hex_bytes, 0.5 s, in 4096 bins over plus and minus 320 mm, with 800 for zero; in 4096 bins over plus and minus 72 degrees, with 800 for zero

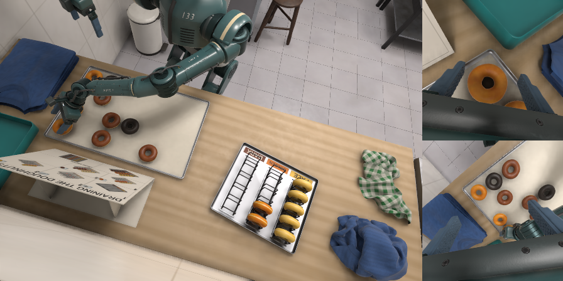R -370 631 708, 0 100 0, 78 0 -62, 110. L -530 898 465, -66 68 -31, -44 -2 90, 86. Base. Camera 1738, 8 91 41, 100 -9 0

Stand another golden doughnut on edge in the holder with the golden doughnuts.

8008008008008008000007577F38A181C7FE7EE60A800800800
